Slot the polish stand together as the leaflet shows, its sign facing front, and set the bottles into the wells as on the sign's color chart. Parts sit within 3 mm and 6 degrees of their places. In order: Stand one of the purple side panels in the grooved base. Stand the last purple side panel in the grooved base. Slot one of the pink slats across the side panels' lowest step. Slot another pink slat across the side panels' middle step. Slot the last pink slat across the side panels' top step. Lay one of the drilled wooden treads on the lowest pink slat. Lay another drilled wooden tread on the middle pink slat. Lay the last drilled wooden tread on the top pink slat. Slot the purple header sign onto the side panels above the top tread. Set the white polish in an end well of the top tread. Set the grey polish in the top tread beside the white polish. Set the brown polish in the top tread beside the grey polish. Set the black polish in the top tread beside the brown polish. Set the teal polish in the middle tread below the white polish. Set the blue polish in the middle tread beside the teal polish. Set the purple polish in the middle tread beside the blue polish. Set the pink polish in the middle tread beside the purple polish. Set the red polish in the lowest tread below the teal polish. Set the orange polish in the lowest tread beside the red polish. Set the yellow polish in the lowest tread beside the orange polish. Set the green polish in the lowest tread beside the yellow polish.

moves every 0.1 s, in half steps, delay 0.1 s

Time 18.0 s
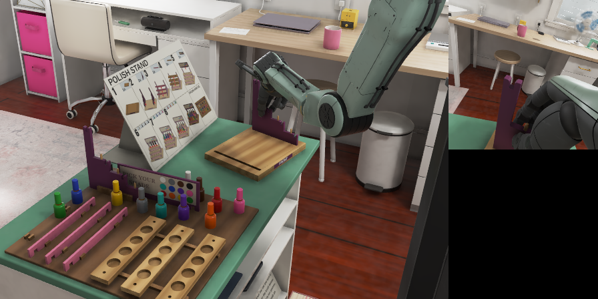C528 R536671636477594526564495577004t519544648i531567650m508568649r486551567e570618517

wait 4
R502500501
hold
hold
hold
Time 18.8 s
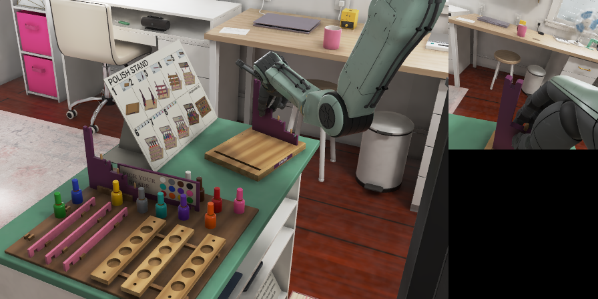C528 R537671636477594526564495577004t519544648i531567650m508568649r486551567e570618517

R502508501
R503512499
R501510498
R501508498t501510497i499494498m500495498
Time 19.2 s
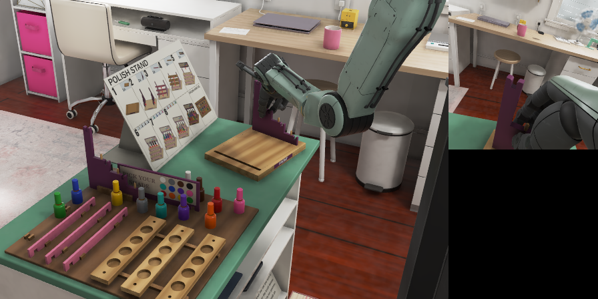C528 R537672636477594526564495577004t520544648i531567650m508568649r486551567e570618517

Rt500503499i500498499m500498499
Rt500499500i500501500m500501500
hold
Rt500499500i500501500m500501500
R500504500i500501500m500501500
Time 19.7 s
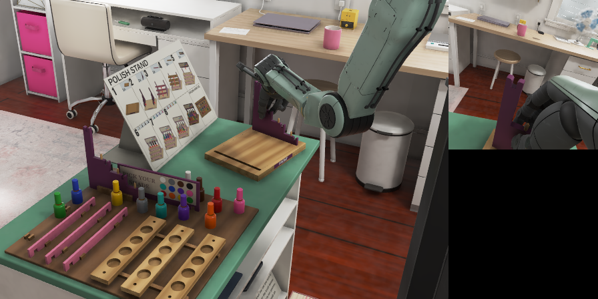C528 R537673635477594526564495577007t519542648i531569650m508569650r486551567e570618517

Rt500497500i500503500m500503500
hold
Ri500503500r500499502
Rm500501500r500499506
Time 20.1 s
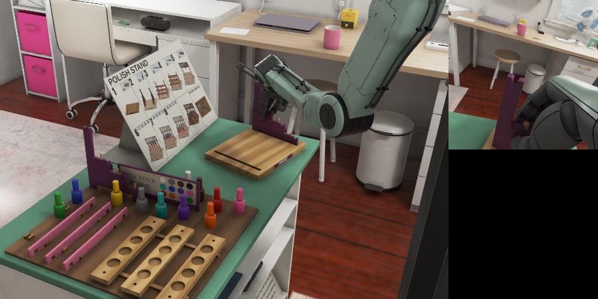C528 R537673635477594526564495577012t519540648i531571650m508572650r486551567e570619517

R498498499t500499500i500502500m500502500r501497508
R501486496t500498500i500502500m500503500r501498508
R506474494r500499506
R511462491r500500504
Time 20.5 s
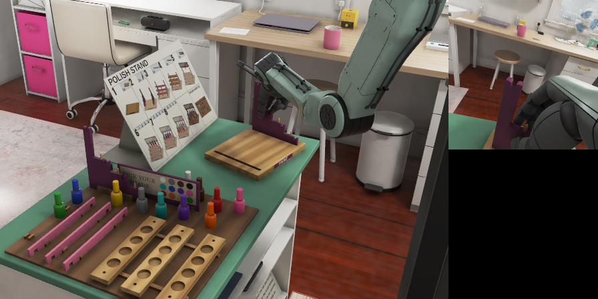C528 R537671635477594526564495577016t519538648i531574650m508574650r487548576e570619516

R512456489r500500503
R504462489
R494474487
R478486478498498499500
